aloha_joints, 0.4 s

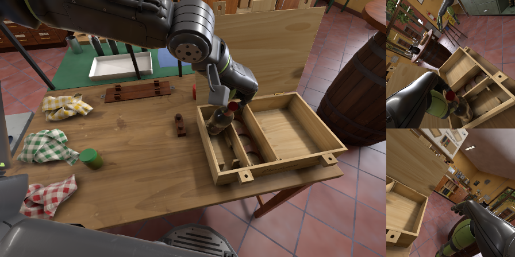R joints -29 63 58 124 77 -62 5, 404 -443 227, 41 4 -91, 90 11 41, 96, tips 15 -12 123, 21 106 124, 4 106 125, -13 107 122, -28 104 102. L joints 124 26 -109 115 94 -42 22, 410 -31 222, 17 6 -98, -37 93 0, 8, tips 16 -31 124, 15 -64 125, 7 -45 63, -10 -43 56, -22 -41 51. Torso joints 363. Base. Head 10 52. Camera 94 11 525, 61 11 -79, 17 -98 0
[2.169, 0.451, -1.908, 2.006, 1.636, -0.735, 0.376, 0.08, 0.016, -0.031, 0.124, 0.015, -0.064, 0.125, 0.007, -0.045, 0.063, -0.010, -0.043, 0.056, -0.022, -0.041, 0.051, -0.507, 1.100, 1.007, 2.165, 1.337, -1.089, 0.092, 1.00, 0.015, -0.012, 0.123, 0.021, 0.106, 0.124, 0.004, 0.106, 0.125, -0.013, 0.107, 0.122, -0.028, 0.104, 0.102, 0.363, 0.000, 0.000, 0.000, 0.176, 0.908]

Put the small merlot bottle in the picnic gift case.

[2.171, 0.441, -1.913, 2.033, 1.603, -0.728, 0.428, 0.00, 0.018, -0.063, 0.110, 0.022, -0.031, 0.109, 0.007, -0.044, 0.063, -0.010, -0.044, 0.056, -0.021, -0.041, 0.051, -0.507, 1.101, 1.006, 2.164, 1.337, -1.088, 0.093, 1.00, 0.015, -0.012, 0.123, 0.021, 0.106, 0.124, 0.004, 0.106, 0.125, -0.013, 0.107, 0.122, -0.028, 0.104, 0.102, 0.363, 0.000, 0.000, 0.000, 0.176, 0.908]
